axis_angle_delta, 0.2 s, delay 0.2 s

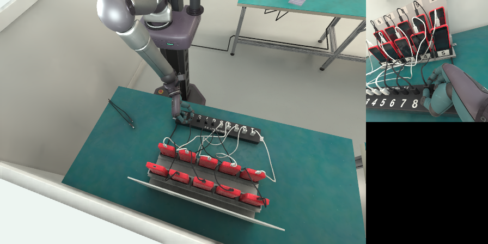R 437 270 44, 14 80 -59, 98 -18 -2, 0, tips 18 36 106, 19 54 109, 6 45 63, -10 44 56, -21 42 50. Base. Camera 796 372 754, -42 -18 -89, -28 96 -6

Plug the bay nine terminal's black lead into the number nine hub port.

position: -0.3 0.2 -1.0; rotation: -0.18 -0.13 0.98 5.5; gripper: 0.0; thumb: 0.2 1.9 -1.1; index: 0.4 -1.7 -1.3; middle: 0.0 0.0 0.0; ring: -0.1 0.0 -0.1; little: 0.0 0.0 0.1
base: 0.0 0.0 0.0
